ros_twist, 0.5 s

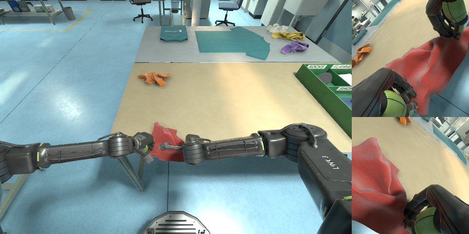R 417 -59 817, -1 0 -100, 99 -17 -1, 4, tips 15 37 124, 22 57 125, 4 55 125, -12 51 122, -28 53 109. L 420 127 816, 0 1 -100, -89 45 0, 5, tips 15 -37 124, 21 -58 125, 4 -57 125, -13 -53 122, -28 -55 109. Base. Head 0 50. Camera 100 1 1441, 64 0 -77, 0 -100 0

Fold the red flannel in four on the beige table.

right_twist: {linear: {x: -0.004, y: -0.008, z: 0.046}, angular: {x: 0.00, y: 0.00, z: 0.14}}
right_gripper: {position: 0.004}
right_thumb: {thumb_x: 0.000, thumb_y: 0.000, thumb_z: 0.000}
right_index: {index_x: 0.000, index_y: 0.000, index_z: 0.000}
right_middle: {middle_x: 0.000, middle_y: 0.000, middle_z: 0.000}
right_ring: {ring_x: 0.000, ring_y: 0.000, ring_z: 0.000}
right_little: {little_x: 0.000, little_y: 0.000, little_z: 0.000}
left_twist: {linear: {x: -0.005, y: 0.004, z: 0.048}, angular: {x: 0.00, y: -0.01, z: 0.00}}
left_gripper: {position: 0.007}
left_thumb: {thumb_x: -0.001, thumb_y: 0.005, thumb_z: 0.000}
left_index: {index_x: 0.000, index_y: -0.003, index_z: 0.000}
left_middle: {middle_x: 0.000, middle_y: -0.004, middle_z: 0.001}
left_ring: {ring_x: 0.000, ring_y: -0.008, ring_z: 0.000}
left_little: {little_x: 0.000, little_y: -0.006, little_z: 0.000}
cmd_vel: {linear: {x: 0.000, y: 0.000}, angular: {z: 0.000}}
head: {pan: 0.00, tilt: 0.00}
